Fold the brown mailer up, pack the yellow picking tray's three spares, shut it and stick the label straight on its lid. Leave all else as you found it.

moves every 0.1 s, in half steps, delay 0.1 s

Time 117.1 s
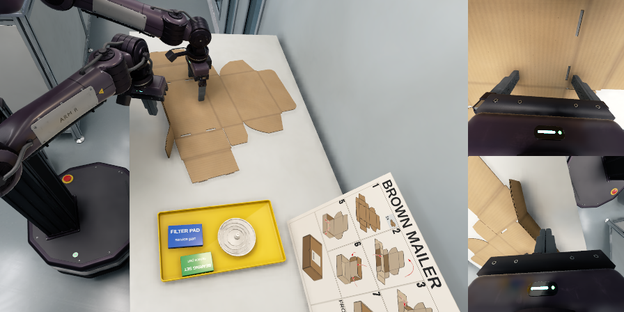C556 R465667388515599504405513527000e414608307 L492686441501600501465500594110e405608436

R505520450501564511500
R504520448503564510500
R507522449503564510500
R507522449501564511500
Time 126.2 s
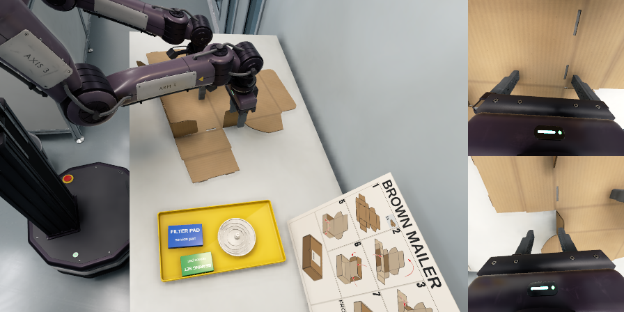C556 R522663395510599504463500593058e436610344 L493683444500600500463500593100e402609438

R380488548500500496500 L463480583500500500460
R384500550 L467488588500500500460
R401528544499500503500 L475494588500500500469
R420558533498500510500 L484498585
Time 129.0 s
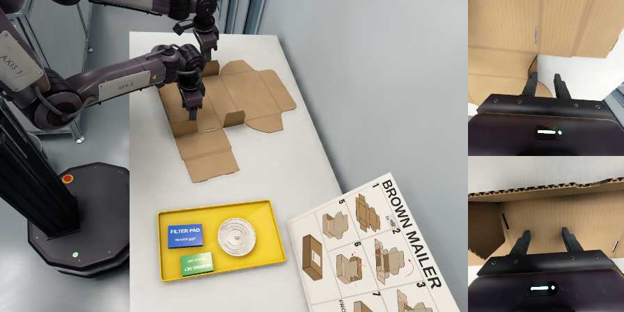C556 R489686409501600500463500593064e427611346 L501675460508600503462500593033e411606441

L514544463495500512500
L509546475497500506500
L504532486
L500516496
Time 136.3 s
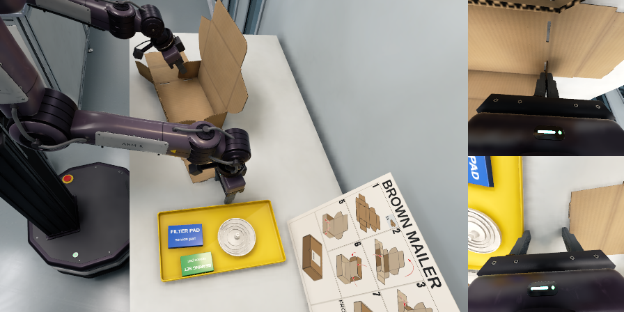C556 R518685342501600500463500593065e429612334 L481676449542589517462500593002e370612438

Re509498479
R500498500e512498480
Re516498480
Re518496479
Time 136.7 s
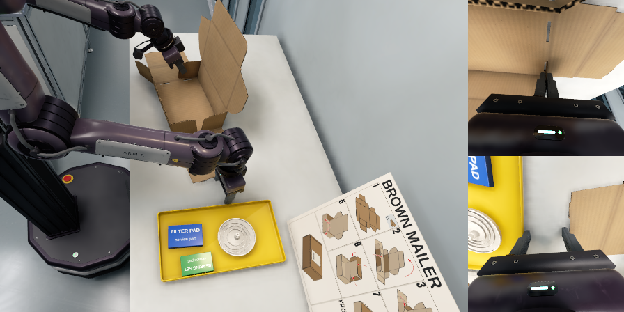C556 R518684342501600500463500593065e431611329 L481676449542589517462500593002e370612438

Re520494478
Re523492474
Re528490472
Re530488471
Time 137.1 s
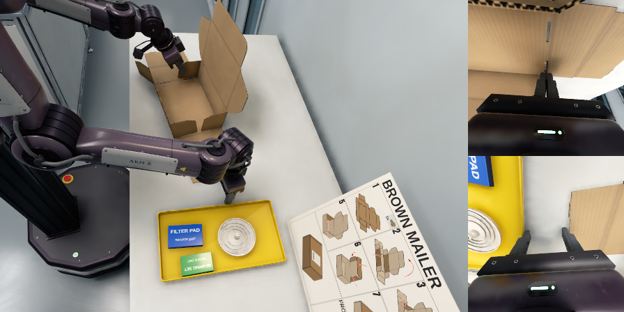C556 R518684342501600500463500593065e436610323 L481676449542589517462500593002e370612438

Re530486468
Re534484466
Re537480462
Re538476461
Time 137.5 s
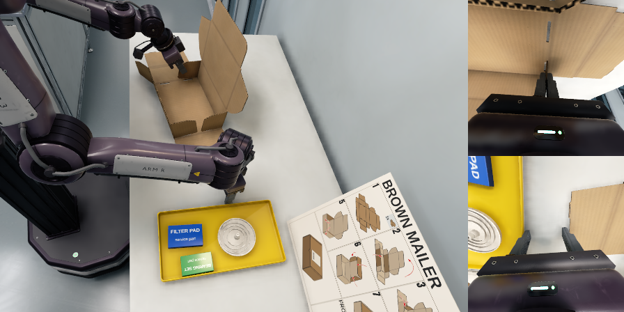C556 R518685342501600500463500593065e443606315 L481676449542589517462500593002e370612438

Re538472461
R499504503500496500500e532476471 L496510497498502501500
R498512505500488500500e522486486 L494510497499502498500
R495512512500486500500 L494512497501502497500
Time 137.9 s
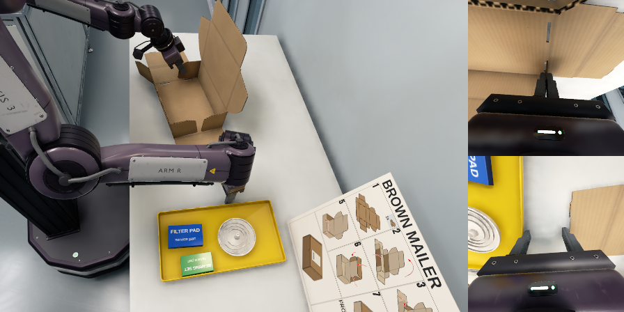C556 R518686342501600500459500591065e449602309 L481676449543588518462500593002e369612438

R492504520500492500500 L494512497501502497500
R491504521506498490500 L494512497501502497500
R491502514514500472500 L494512497501502497500
R491500509518504461500 L495510496499502498500
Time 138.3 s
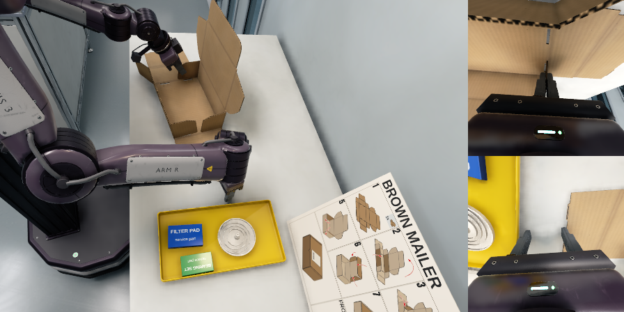C556 R518686344511599505456500590063e443602303 L481677449547586520462500593002e367611438

R489500508516510462500
R486498508513518473500 L496508497
R481496508506528490500
R482488509502526499500
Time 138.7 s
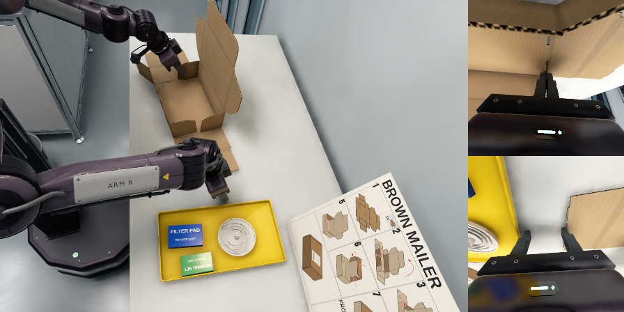C556 R515685344532594510470500595063e430600293 L480677449548586520462500592002e367611438

R490476515499512503500
R493472524507496510500e508506511
R496476534523484517500e525508521
R493478547533484523500
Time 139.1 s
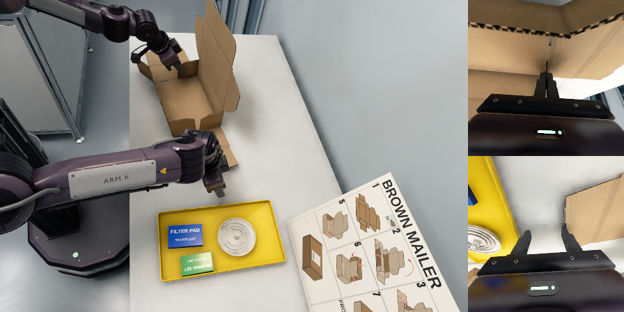C556 R514680347525596515470493595062e431601295 L480677450548585521461500592003e367611438

R485480560534496525500
R479486570525502521500
R477498576514504513500
R481512562502502508500
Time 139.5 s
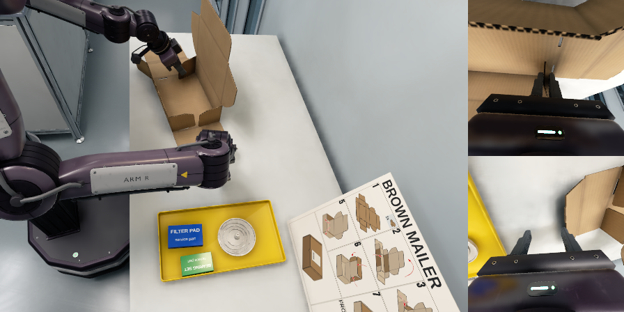C556 R511677359511594533472472592064e436604303 L480677450547586521460499592007e367611439

R497520529488500504500
R507534512482500500500
R508542507481502499500
R506542508485504497500
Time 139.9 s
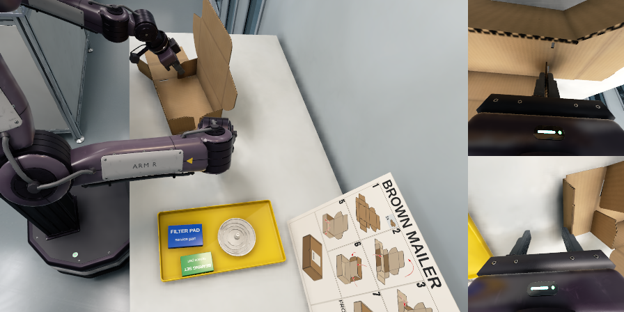C556 R511678362509596527470477593063e440604307 L479677450547586521460499592004e368611438

R504532512493504499500
R500520518496504502500
R500508521499504503500
R499494523503504501500
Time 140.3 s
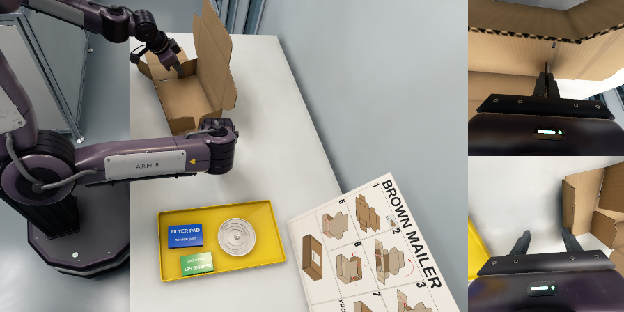C556 R511678363506595530471473592063e440605308 L480677450547586521460499592005e367612438

R494482528505504502500
R488470533508504502500
R485464535510502502500
R479476529516520500500
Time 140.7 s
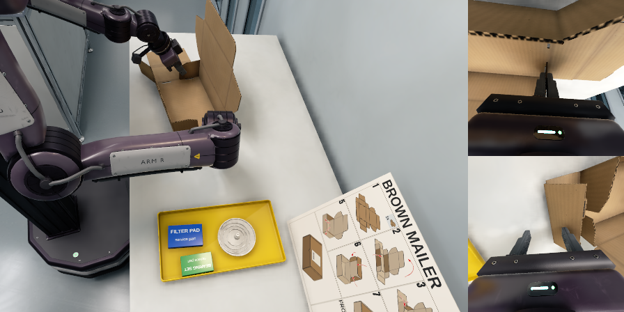C556 R510673369504593535473467591064e440606310 L481678450547586520461500592002e367612438

R474494519529552498500
R471508509538578500500
R472518503545590503500
R478520505546588505500
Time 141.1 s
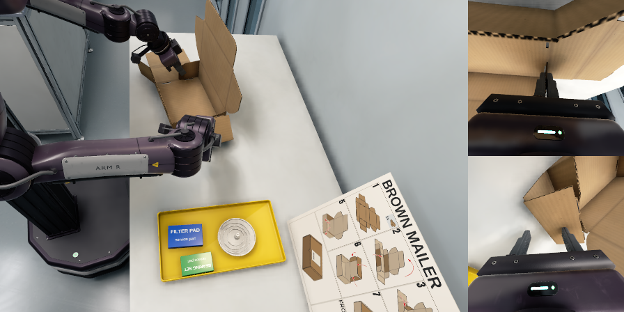C556 R504673372527581552520442579064e414609311 L480677449547586519462500593002e367611438

R484516513540578503500 L499502498500502500500
R492504520523556501500
R499490523498530496500
R501478527478512493500
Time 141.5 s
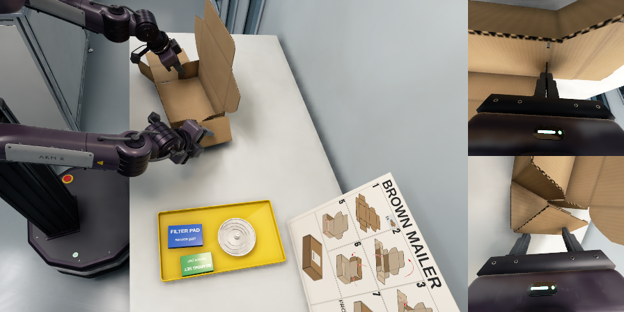C556 R502674375549573549549431554065e395608322 L480678450547586520461500592002e367611438

R497468529468502495500
R492466532468496495500
R486468537470490495500 L498502492
R481474542473484496500
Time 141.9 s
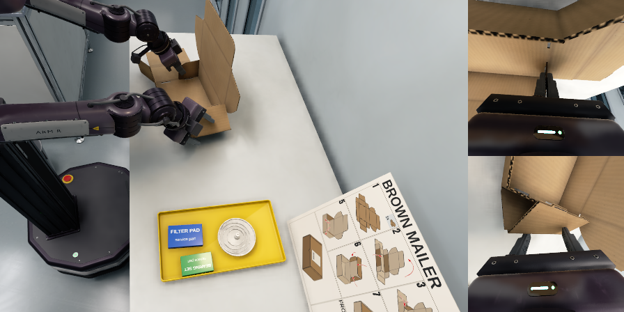C556 R501667382551580532545444569065e395607322 L480678450547586520462500592002e367611438

R482482546478478496500
R482494548476470497500
R483506545470464500500
R487518539468458499500
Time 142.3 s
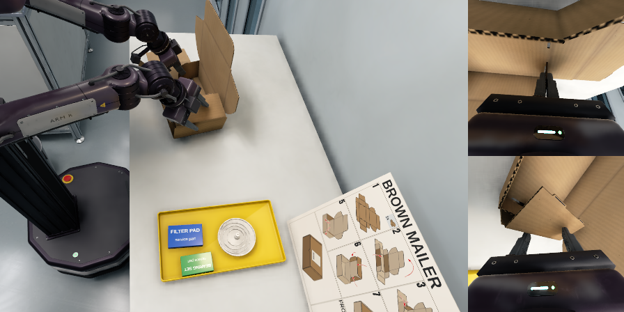C556 R498665392547585526527458587065e405610318 L480678449547586519462500593002e367611438

R493530533466454496500
R500538518463450495500
R508540498465450498500
R512542484470452500500
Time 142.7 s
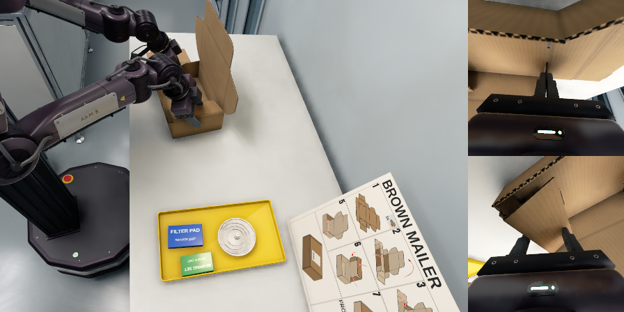C556 R498673396541589519490484598065e420610316 L480678449547586519463500593002e367611438

R512542480475456500500
R508536482478464498500
R503528485486476496500
R500528484492488498500
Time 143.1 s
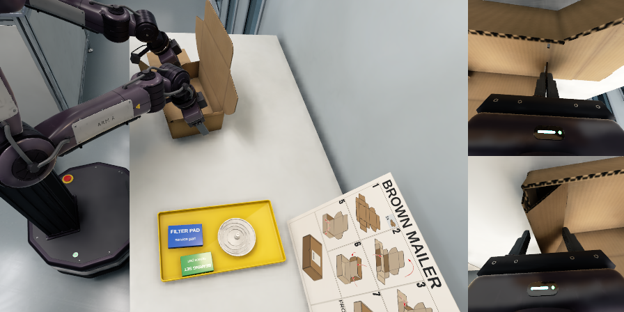C556 R500678395538591518463497593067e425610315 L480678449547586519463500593002e367611438

R498524483493496499500
hold
hold
R498512488
